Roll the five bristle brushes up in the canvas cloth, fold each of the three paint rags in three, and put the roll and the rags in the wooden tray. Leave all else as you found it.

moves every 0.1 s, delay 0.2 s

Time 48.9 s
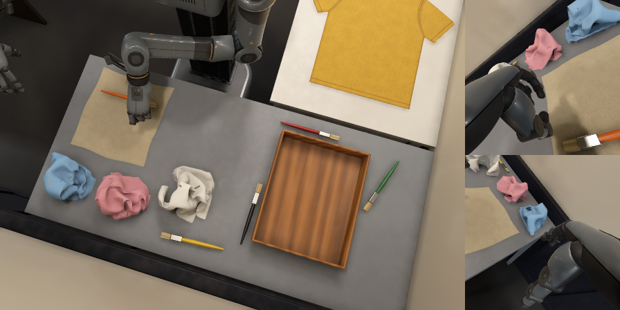C578 R340740362500600500515500401096t517487622i529606623m506607625r482607621e368728459 L428766339500600500507500600013t517474607i526434609m506456574r487460566e512747389

L522481464500499500500e506497483
L521485461e509495477
L519491458500499500500e508494477
L518496455e506494480
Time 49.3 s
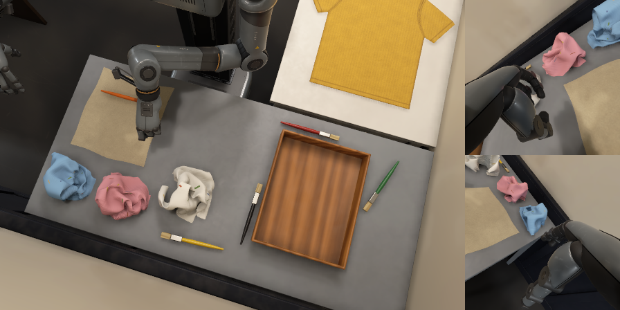C578 R340740362500600500515500401096t517487622i529606623m506607625r482607621e368728459 L439757324500600500506500600013t517474607i526434609m506456574r487460566e516746381

L517499454499499500500
L517499454499499500500
L517499455
L517499455
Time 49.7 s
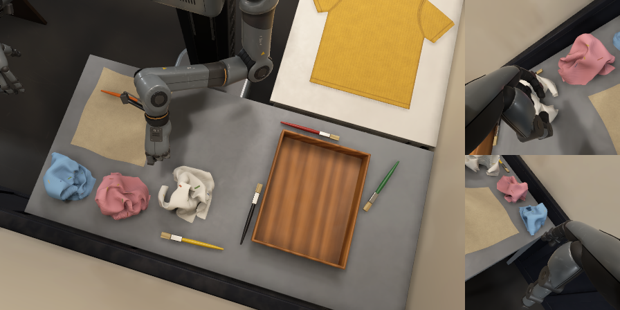C578 R340740362500600500515500401096t517487622i529606623m506607625r482607621e368728459 L447754305500600500505500600013t517474607i526434609m506456574r487460566e518743372

L517499455499499500500
L517498455
L517498455499499500500
L517499455e502486477
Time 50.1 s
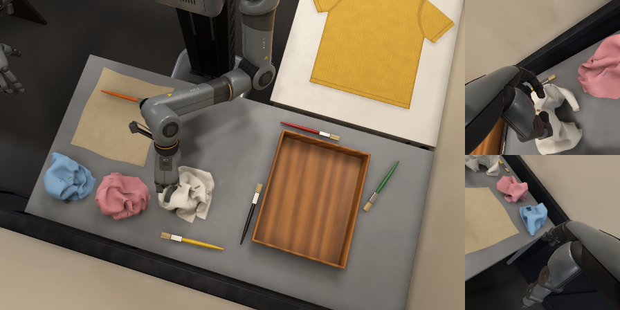C578 R340740362500600500515500401096t517487622i529606623m506607625r482607621e368728459 L455754285500600500504500600013t517474607i526434609m506456574r487460566e519740364

L517499455500499500500e502484476
L517499454
L514505456499499500500
L510511458499498500500
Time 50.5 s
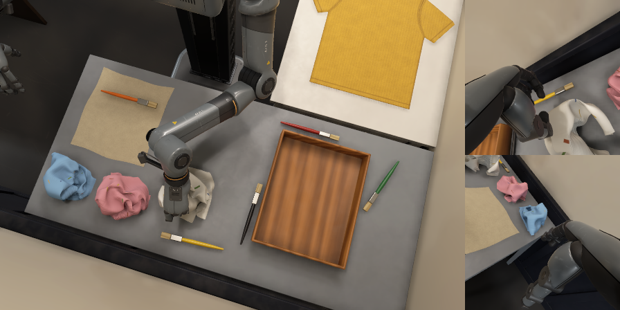C578 R340740362500600500515500401096t517487622i529606623m506607625r482607621e368728459 L462754265500600501503499600013t517474607i526434609m506456574r487460566e519734353

L505519460
L501526464499498500500
L500532474
L500535484
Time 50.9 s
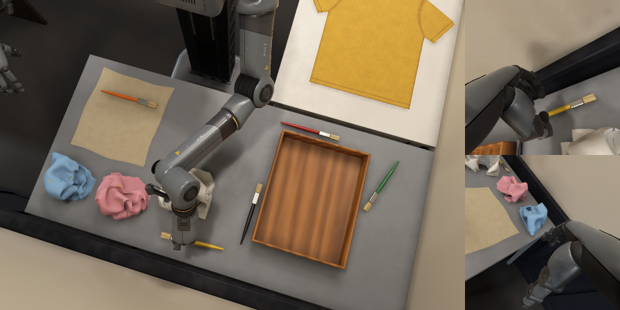C578 R340740362500600500515500401096t517487622i529606623m506607625r482607621e368728459 L467757248500600501501499600013t517474607i526434609m506456574r487460566e516726344

L500536493
L499535498
L499529501
L499520501
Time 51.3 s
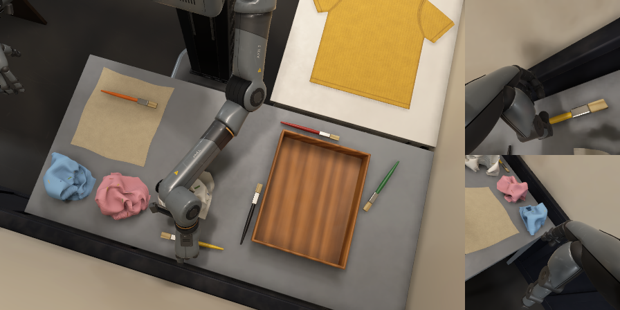C578 R340740362500600500515500401096t517487622i529606623m506607625r482607621e368728459 L467773238500600501500499600013t517474607i526434609m506456574r487460566e510723341

L499511501
L500503500
hold
hold
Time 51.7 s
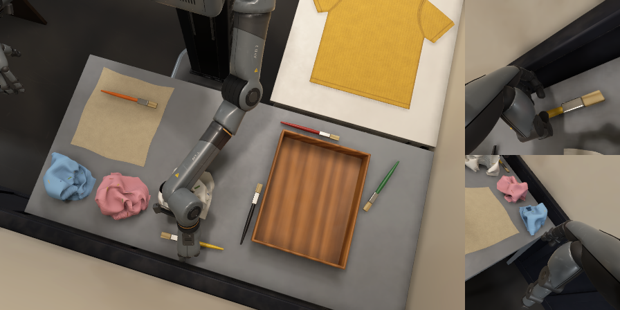C578 R340740362500600500515500401096t517487622i529606623m506607625r482607621e368728459 L467782238500600500500500600013t517474607i526434609m506456574r487460566e508724342

L500503500
L500507500
L500511501
L500514501
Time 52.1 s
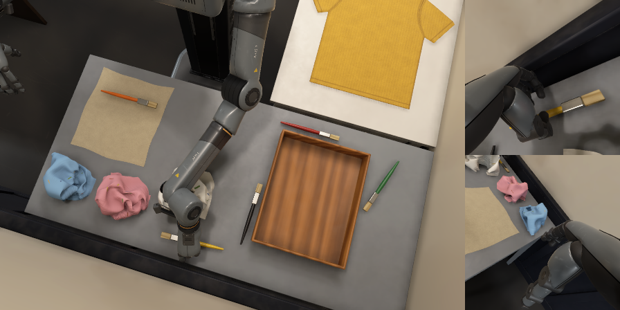C578 R340740362500600500515500401096t517487622i529606623m506607625r482607621e368728459 L467783238500600500500500600013t517474607i526434609m506456574r487460566e508724342

L500514501
L500512500
L500510500
L500507500
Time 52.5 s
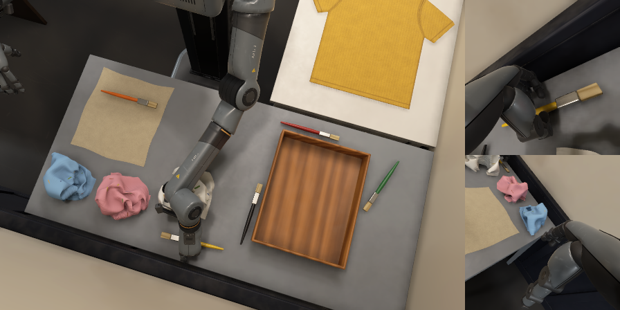C578 R340740362500600500515500401096t517487622i529606623m506607625r482607621e368728459 L467789238500600500500500600013t517474607i526434609m506456574r487460566e506724342

L500505500
L501504500
hold
hold
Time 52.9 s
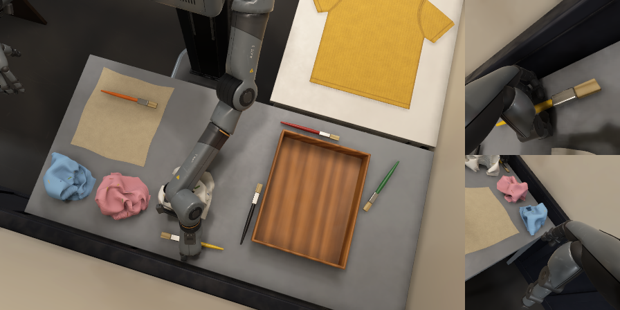C578 R340740362500600500515500401096t517487622i529606623m506607625r482607621e368728459 L467792238500600500500500600013t517474607i526434609m506456574r487460566e504723342

Lt500495500i499505500
hold
Li499505500
Li499505500
Li499505500
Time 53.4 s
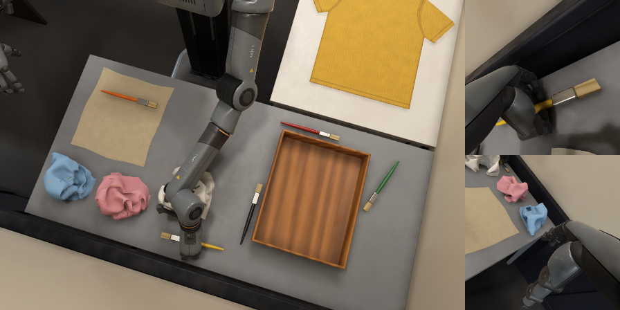C578 R340740362500600500515500401096t517487622i529606623m506607625r482607621e368728459 L467792238500600500500500600007t517471607i525438609m506456574r487460566e504723341

Lt500498500i499505500
Lt500497500i500505500
Lt500500499i500501499
Lt501498499i500502498m500500497r500500497
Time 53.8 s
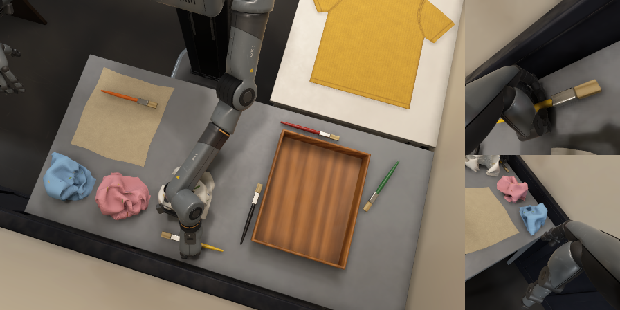C578 R340740362500600500515500401096t517487622i529606623m506607625r482607621e368728459 L467792238500600500500500600003t517469607i525443609m506456574r487460566e504723342

hold
Lt501496499i500504499m500500497r500500497
Lm500500497r500500497
hold
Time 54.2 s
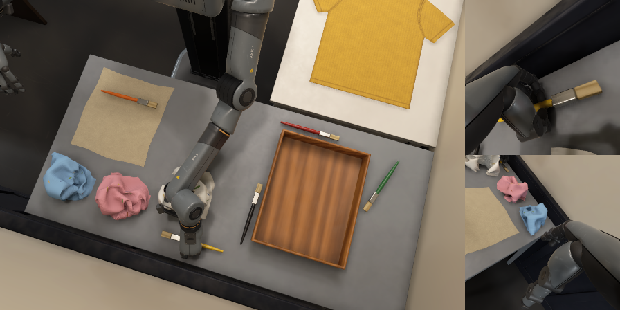C578 R340740362500600500515500401096t517487622i529606623m506607625r482607621e368728459 L467792238500600500500500600003t517469607i525444608m506456572r487460564e504723342

L500501500m500500497r500500497
hold
L500500500m500500497r500499498
L500499500
L500496500
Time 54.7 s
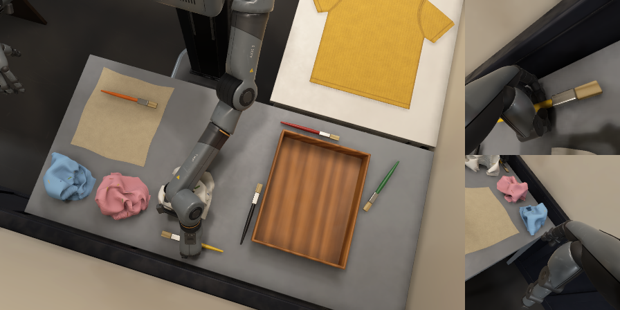C578 R340740362500600500515500401096t517487622i529606623m506607625r482607621e368728459 L467792238500600500500500600002t517469607i525444609m506456568r487460560e504723342

L500493500m500499498r500499499
L500491500
L500491500
L500492500
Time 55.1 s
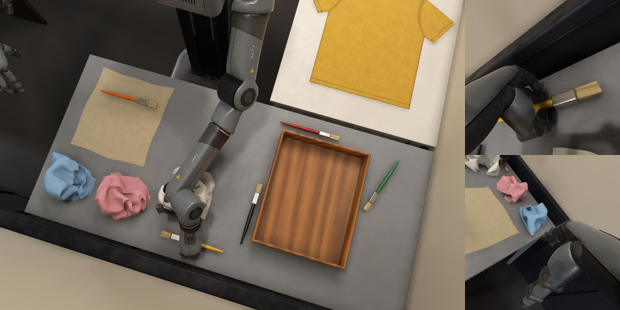C578 R340740362500600500515500401096t517487622i529606623m506607625r482607621e368728459 L467791238500600500500500600002t517469607i525444609m506456566r487458559e505723342

L499491500
L500491500
L500491500
L500493500
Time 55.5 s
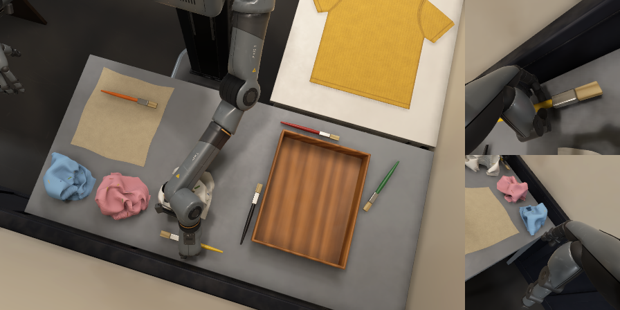C578 R340740362500600500515500401096t517487622i529606623m506607625r482607621e368728459 L467787238500600500500500600003t517469607i525444609m506455565r487458558e506724342

L500495500
L500497500
hold
hold
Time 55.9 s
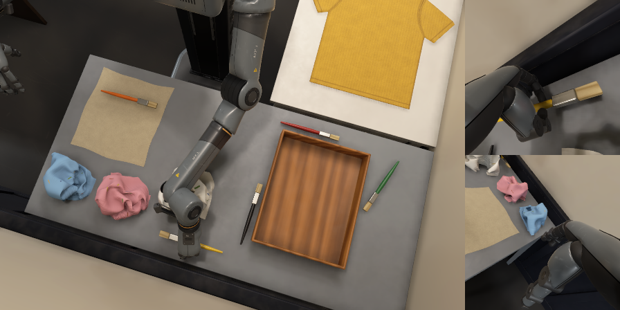C578 R340740362500600500515500401096t517487622i529606623m506607625r482607621e368728459 L467784238500600500500500600003t517469607i525444609m506455565r487458558e507724342

hold
L501494501
L501487502
L502478504e512502500
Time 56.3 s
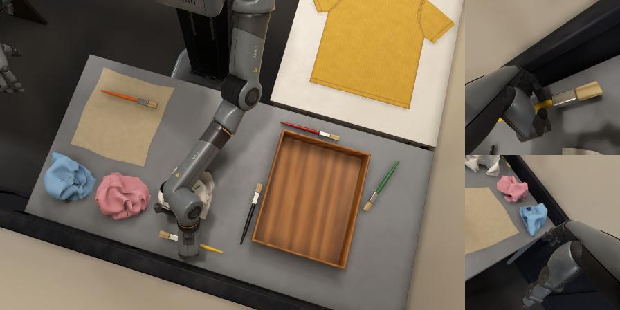C578 R340740362500600500515500401096t517487622i529606623m506607625r482607621e368728459 L467783238500600500500500600003t517469607i525444609m506455565r487458558e507724342

L503471505
L503467506
L502468509
L500471517
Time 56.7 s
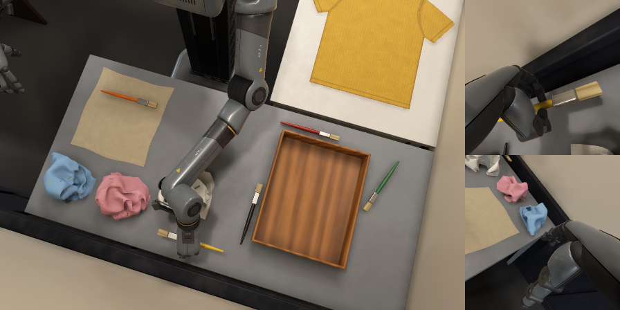C578 R340740362500600500515500401096t517487622i529606623m506607625r482607621e368728459 L468773239500600500500500600003t517469607i525444609m506455565r487458558e512725342

L499474526
L497478534
L495482539
L490490542
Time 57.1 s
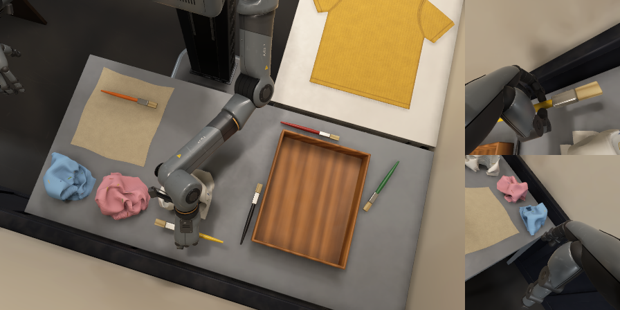C578 R340740362500600500515500401096t517487622i529606623m506607625r482607621e368728459 L468760248500600499500501600003t517469607i525444609m506455565r487458558e517728346

L485497543
L483501544
L483502545e502512521
L482502545
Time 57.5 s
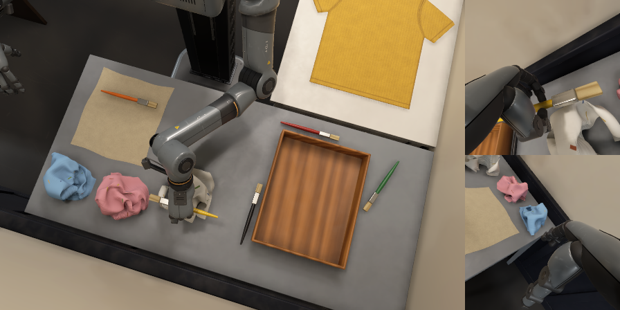C578 R340740362500600500515500401096t517487622i529606623m506607625r482607621e368728459 L463756266500600499499501600003t517469607i525444609m506455565r487458558e520735355

L482502544
L482502544
L483502545
L483502545
